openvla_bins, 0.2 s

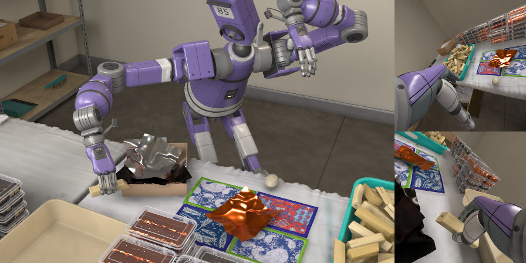R -273 170 1496, 1 85 52, 44 47 -77, 27, tips 16 25 124, 20 66 125, 4 66 125, -13 65 122. L 336 -219 1625, 1 85 52, -35 -49 80, 96, tips 15 12 123, 21 -106 124, 4 -106 125, -13 -107 122. Camera 1018, -1 -85 -52

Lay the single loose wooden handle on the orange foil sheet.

159 115 117 128 149 141 32 128 128 128 128 128 128 128 128 128 128 128 128 128 128 128 128 128 128 255 128 128 128 128 128 128 128 128 128 128 128 128
